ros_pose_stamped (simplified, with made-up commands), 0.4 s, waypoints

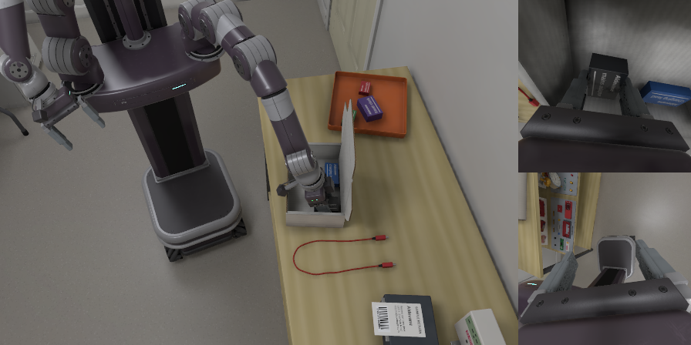R 271 -210 257, 28 32 -91, 12 -95 -30, 94. L 596 353 27, 16 32 -93, -91 42 -1, 51. Base. Camera 1128 -5 1115, -54 17 -83, 36 93 -5
right_pose: {position: {x: 0.2706, y: -0.2103, z: 0.2566}, orientation: {x: -0.976, y: -0.036, z: -0.149, w: 0.157}}
right_gripper: {position: 0.0940}
left_pose: {position: {x: 0.5959, y: 0.3527, z: 0.0268}, orientation: {x: -0.528, y: 0.829, z: 0.096, w: 0.156}}
left_gripper: {position: 0.0510}
base: {forward: 0.0000, left: 0.0000, turn_left: 0.000}

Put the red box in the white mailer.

right_pose: {position: {x: 0.2706, y: -0.2100, z: 0.2567}, orientation: {x: -0.976, y: -0.036, z: -0.149, w: 0.157}}
left_pose: {position: {x: 0.5964, y: 0.3532, z: 0.0353}, orientation: {x: -0.528, y: 0.829, z: 0.097, w: 0.156}}
left_gripper: {position: 0.0619}
